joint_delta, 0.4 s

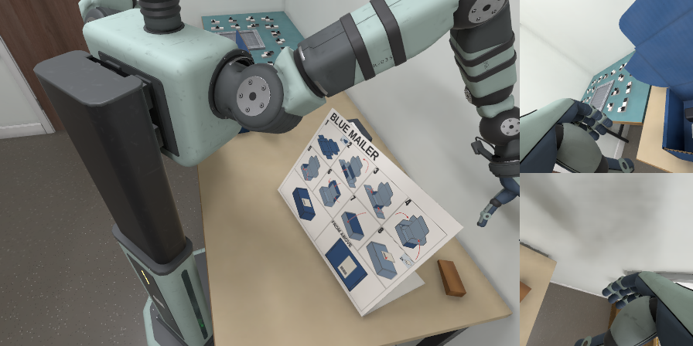R joints 146 39 -27 98 52 -8 4, 269 -635 1017, -49 -1 -87, 15 -99 -8, 62, tips 13 2 105, 18 77 106, 3 76 105, -11 77 102. L joints 157 33 -42 132 -27 28 -46, 409 420 1016, 20 4 -98, -96 -21 -20, 45, tips 13 -11 105, 17 -69 106, 3 -68 106, -10 -69 102. Torso joints 801. Base. Camera -286 -472 1511, 56 43 -71, 61 -79 1

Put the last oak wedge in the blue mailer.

R347556571444458556549501t500501500i500500500m500500500r500500500 L500500500501500500500501t500500500i500500500m500500500r500500500 B500500500
